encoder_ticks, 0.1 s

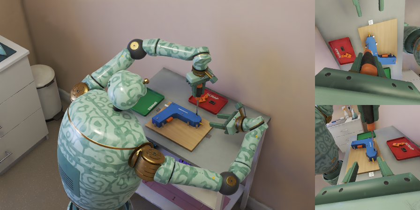R joints 83 46 -52 81 -80 105 -104, 565 -165 123, -24 88 -41, 96 27 0, 56. L joints 140 -2 -105 62 -92 112 103, 567 -34 198, -1 -1 -100, -98 18 0, 30. Torso joints 149. Base. Camera -444 -1041 1514, 43 56 -70, 79 -61 0
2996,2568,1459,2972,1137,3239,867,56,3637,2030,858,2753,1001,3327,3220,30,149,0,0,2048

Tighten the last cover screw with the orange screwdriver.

2997,2567,1459,2971,1136,3239,867,56,3633,2024,852,2745,1003,3325,2887,0,149,0,0,2048
